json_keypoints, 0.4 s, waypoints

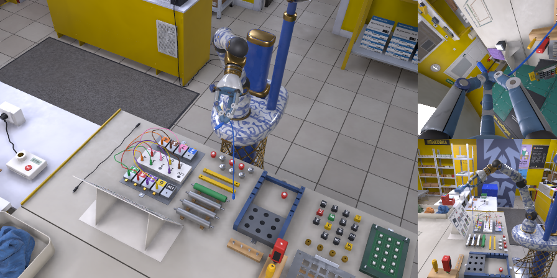R 628 193 1463, 80 26 -54, -45 86 -24, 0, tips 0 -4 147, 7 4 148, -6 4 148. Base. Camera 1518 589 2382, -62 -31 -72, -49 87 4
{"arm": {"points": [531.8, 161.6, 1528.2, 632.0, 184.6, 1465.5, 623.0, 201.8, 1460.6], "thumb": [0.0, -4.0, 147.3], "index": [6.9, 4.3, 147.8], "middle": [-5.8, 4.5, 148.4]}, "base": [0.0, 0.0, 0.000]}

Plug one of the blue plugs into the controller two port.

{"arm": {"points": [547.6, 95.0, 1534.2, 651.0, 100.3, 1472.1, 647.2, 126.9, 1473.9], "thumb": [0.0, 9.2, 139.6], "index": [-9.8, -5.9, 137.0], "middle": [12.1, -6.9, 136.4]}, "base": [0.0, -0.1, 0.000]}
